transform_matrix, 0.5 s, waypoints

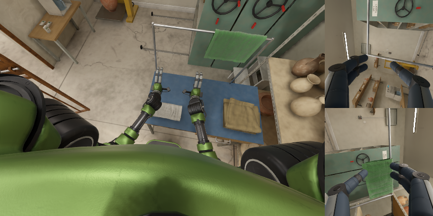R 591 -143 1139, 97 0 26, -26 0 97, 50, tips 0 -34 145, 12 33 146, -12 33 147. L 590 104 1139, 97 0 26, 26 0 -97, 49, tips 0 34 145, 12 -33 147, -12 -33 147. Base. Camera 87 9 1807, 35 6 -94, 16 -99 0
right matrix: 0.002 -0.261 0.965 0.591 1.000 -0.002 -0.002 -0.143 0.003 0.965 0.261 1.139; gripper: 0.050; thumb: 0.000 -0.034 0.145; index: 0.012 0.033 0.146; middle: -0.012 0.033 0.147
left matrix: 0.002 0.259 0.966 0.590 -1.000 0.001 0.002 0.104 0.000 -0.966 0.259 1.139; gripper: 0.049; thumb: 0.000 0.034 0.145; index: 0.012 -0.033 0.147; middle: -0.012 -0.033 0.147
base: 0.000 0.000 0.000

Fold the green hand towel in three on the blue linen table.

right matrix: 0.001 -0.368 0.930 0.617 1.000 -0.002 -0.002 -0.154 0.003 0.930 0.368 1.158; thumb: 0.000 -0.034 0.146
left matrix: 0.002 0.369 0.929 0.616 -1.000 -0.003 0.004 0.094 0.004 -0.929 0.369 1.159; thumb: 0.000 0.034 0.146
